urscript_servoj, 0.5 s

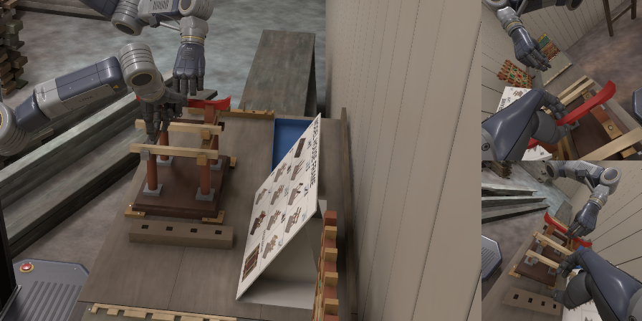R joints 49 59 -57 80 84 -94 -59, 505 -215 294, 0 0 -100, 17 99 0, 29, tips 15 25 125, 24 68 126, 6 69 125, -10 40 66, -21 39 60. L joints 16 58 -53 70 74 -84 -51, 523 0 268, 0 0 -100, -1 100 0, 12, tips 15 -33 124, 24 -60 126, 6 -61 125, -10 -41 66, -21 -39 59. Torso joints 704. Base. Camera 821 -1496 1026, -8 85 -52, 99 12 3
servoj([0.8469, 1.0274, -0.9905, 1.3913, 1.4663, -1.6396, -1.0266]) # right
rq_move(179) # right
set_thumb([0.015, 0.025, 0.125]) # right
set_index([0.024, 0.068, 0.126]) # right
set_middle([0.006, 0.069, 0.125]) # right
set_ring([-0.010, 0.040, 0.066]) # right
set_little([-0.021, 0.039, 0.060]) # right
servoj([0.2745, 1.0077, -0.9255, 1.2233, 1.2917, -1.4621, -0.8840]) # left
rq_move(223) # left
set_thumb([0.015, -0.033, 0.124]) # left
set_index([0.024, -0.060, 0.126]) # left
set_middle([0.006, -0.061, 0.125]) # left
set_ring([-0.010, -0.041, 0.066]) # left
set_little([-0.021, -0.039, 0.059]) # left
set_torso([0.704])
set_base([0.000, 0.000, 0.0000])

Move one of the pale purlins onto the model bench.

servoj([0.8039, 1.0307, -1.0199, 1.3940, 1.4674, -1.5991, -0.9985]) # right
set_thumb([0.015, 0.024, 0.125]) # right
set_middle([0.006, 0.068, 0.125]) # right
set_ring([-0.011, 0.041, 0.066]) # right
servoj([0.2766, 1.0413, -0.9069, 1.2356, 1.3093, -1.4974, -0.8611]) # left
rq_move(255) # left
set_thumb([0.017, -0.051, 0.118]) # left
set_index([0.022, -0.050, 0.122]) # left
set_middle([0.006, -0.053, 0.122]) # left
set_ring([-0.010, -0.040, 0.061]) # left
set_little([-0.020, -0.040, 0.055]) # left
set_base([0.000, 0.000, -0.0001])
